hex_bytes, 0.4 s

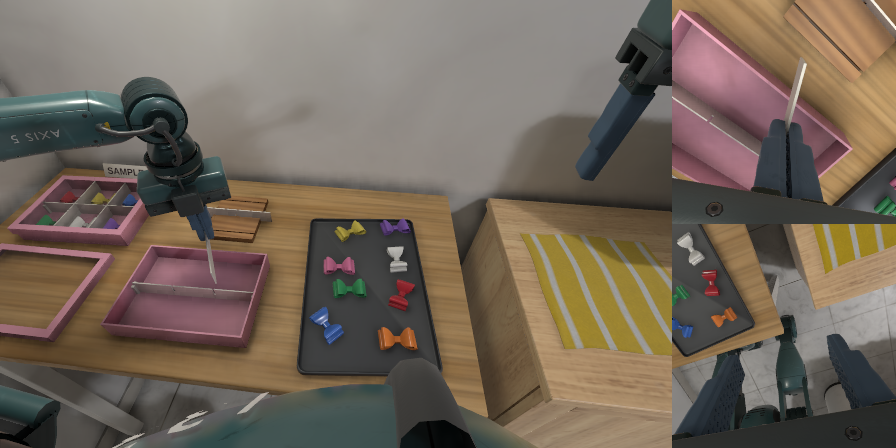R 252 161 218, 0 100 0, 98 0 -21, 68. L -214 392 360, -1 100 0, 93 1 37, 1. Base. Head 12 46. Camera 491, 0 72 69, 100 0 0

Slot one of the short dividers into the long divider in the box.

8008008008008008006246617C78357EB7F6CC7FFF800800800800800
